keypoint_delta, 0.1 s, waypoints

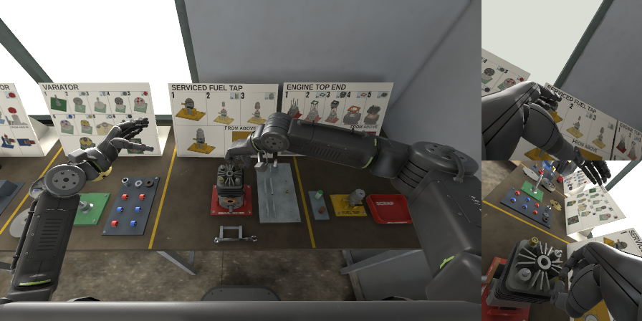R -7 494 351, 0 100 0, -91 0 42, 0, tips 14 31 91, 16 50 92, 6 37 59, -8 34 53, -17 34 48. L -255 378 376, 90 22 38, 35 17 -92, 81, tips 13 10 103, 18 -89 104, 3 -89 105, -11 -90 102, -24 -88 86. Base. Head 0 53. Camera 676, 0 80 60, 100 0 0

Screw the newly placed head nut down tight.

R499499500507501496495501502t501495500i499505500m500500499r500500499l500500500 L500500500500500500500500500 B500500500 E499500
